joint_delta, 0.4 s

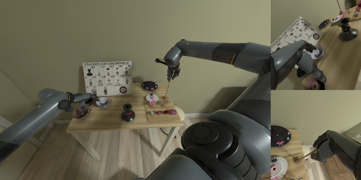R joints 45 119 -51 99 -105 75 -99, 454 -585 956, 1 -5 -100, 25 -97 5, 23, tips 17 27 124, 25 66 125, 6 67 124, -13 40 67. L joints 57 41 -53 99 71 -53 -2, 615 -26 856, 8 -13 -99, -45 88 -15, 96, tips 17 13 122, 29 -106 123, 6 -107 125, -13 -40 67. Torso joints 538. Base. Head -34 39. Camera 121 -48 1305, 65 -44 -62, -56 -83 0

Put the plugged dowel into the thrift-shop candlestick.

R499501499502500498502492t500506500i499494500m500495500r500500501 Lt500500500r500500501 B500500500
